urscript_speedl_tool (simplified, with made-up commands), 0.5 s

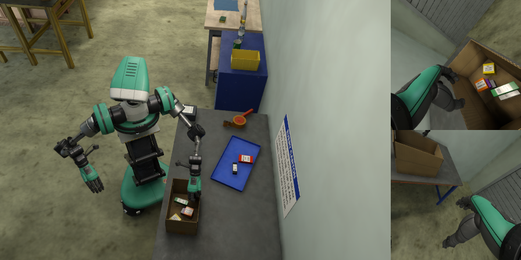R -515 1378 776, 0 100 0, 65 0 -76, 96, tips 15 -10 123, 21 104 124, 4 104 126, -12 105 122, -28 103 103. L 34 1440 740, 16 99 -5, 20 2 98, 48, tips 15 -15 124, 24 -78 125, 6 -78 125, -10 -40 66, -22 -39 60. Base. Camera 2457, 2 76 65, 100 -3 0

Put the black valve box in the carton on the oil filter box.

right: speedl(in_tool([0.000, 0.000, 0.000, 0.00, 0.00, 0.00]), a=5)
right: rq_move(0)
right: set_thumb([0.000, 0.000, 0.000])
right: set_index([0.000, 0.000, 0.000])
right: set_middle([0.000, 0.000, 0.000])
right: set_ring([0.000, 0.000, 0.000])
right: set_little([0.000, 0.000, 0.000])
left: speedl(in_tool([-0.095, 0.151, 0.036, -0.06, 0.04, -0.69]), a=5)
left: rq_move(136)
left: set_thumb([0.000, 0.000, 0.000])
left: set_index([0.000, 0.002, 0.000])
left: set_middle([0.000, 0.002, 0.000])
left: set_ring([-0.002, 0.000, 0.000])
left: set_little([0.000, 0.000, 0.000])
set_base([0.000, 0.000, 0.000])
